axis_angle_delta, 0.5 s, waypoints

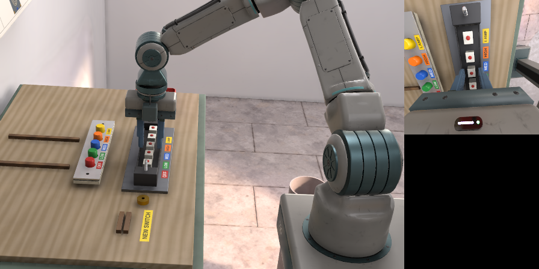R 449 -315 931, 0 0 -100, -100 2 0, 32. Base. Camera 378 915 1661, -3 -87 -50, -100 1 5

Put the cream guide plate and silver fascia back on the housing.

position: 4.7 -0.1 3.7; rotation: -0.65 -0.41 0.64 0.5; gripper: 7.2
base: 0.0 0.0 0.0
